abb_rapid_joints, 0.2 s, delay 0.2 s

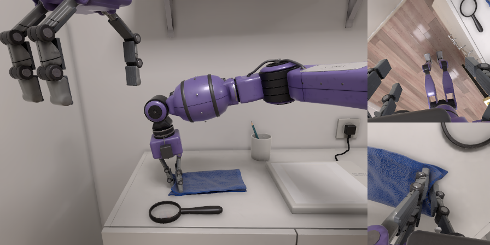R joints 97 67 -73 68 89 -86 -101, 668 -353 24, -13 -9 -99, 83 54 -15, 11. L joints 146 54 -82 91 118 -98 70, 548 -5 375, 0 0 -100, 0 -100 0, 128. Torso joints 381. Camera 286 210 423, 50 -82 -28, -86 -51 -5
T_ROB_R: MoveAbsJ [97.1,67.5,-73.5,67.8,89.3,-86.5,-100.6], vmax, fine, tool0;
T_ROB_R: g_MoveTo 11.0;
T_ROB_L: MoveAbsJ [145.6,54.1,-82.2,90.7,118.3,-98.3,70.1], vmax, fine, tool0;
T_ROB_L: g_MoveTo 128.0;
Set_torso [380.5];

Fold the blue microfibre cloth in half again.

T_ROB_R: MoveAbsJ [96.0,69.2,-73.2,70.1,89.4,-85.8,-100.1], vmax, fine, tool0;
T_ROB_R: g_MoveTo 5.1;
T_ROB_L: MoveAbsJ [145.6,54.0,-82.2,90.6,118.3,-98.3,70.0], vmax, fine, tool0;
